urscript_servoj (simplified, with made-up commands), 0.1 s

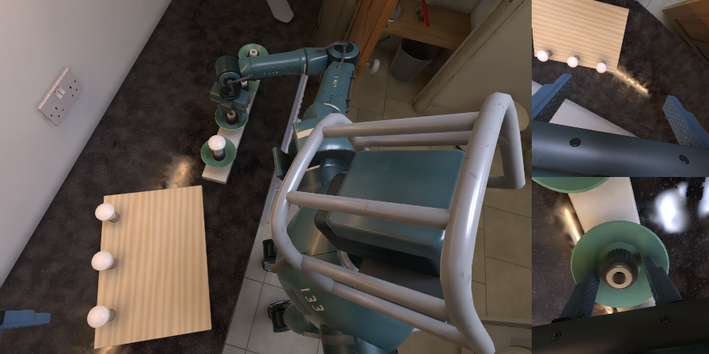R joints 108 121 -115 122 -104 87 118, 213 -514 86, -1 -3 -100, -90 43 -1, 54. L joints 152 5 -135 51 -24 110 -148, 447 101 546, 0 0 -100, 0 100 0, 110. Torso joints 492. Base. Camera 227 49 903, -11 -38 -92, -99 12 7
right: servoj([1.8812, 2.1165, -1.9990, 2.1247, -1.8169, 1.5268, 2.0599])
right: rq_move(129)
left: servoj([2.6533, 0.0820, -2.3522, 0.8835, -0.4210, 1.9192, -2.5859])
left: rq_move(0)
set_torso([0.492])
set_base([0.000, 0.000, 0.0000])

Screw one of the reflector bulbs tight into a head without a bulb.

right: servoj([1.9070, 2.0716, -1.9430, 2.1467, -1.7707, 1.6017, 1.9992])
left: servoj([2.6501, 0.0805, -2.3526, 0.8798, -0.4215, 1.9196, -2.5871])
set_base([0.000, 0.000, -0.0001])
